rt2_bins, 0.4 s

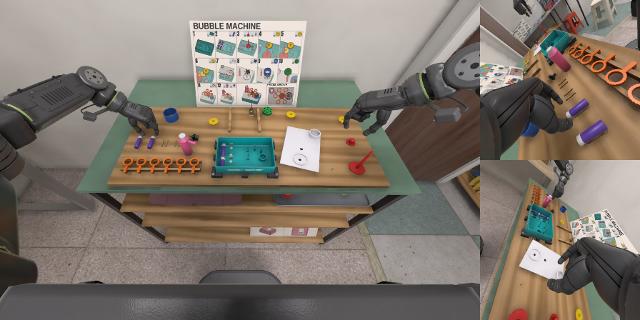R 461 -290 188, 0 0 -100, 51 86 0, 20, tips 12 17 104, 12 62 105, 6 37 62, -8 34 56, -18 33 50. L 571 309 55, 0 0 -100, 1 100 0, 19, tips 13 -17 104, 13 -61 105, 5 -37 62, -8 -33 55, -18 -33 50. Base. Head 0 54. Camera 126 0 523, 58 0 -82, 0 -100 0

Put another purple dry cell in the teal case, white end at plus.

0 128 128 128 128 128 128 192 128 128 128 128 128 128 128 128 128 128 128 128 128 128 128 128 128 114 128 128 128 230 128 125 128 128 132 128 128 128 128 128 128 128 128 128 128 128 128 128 128 128
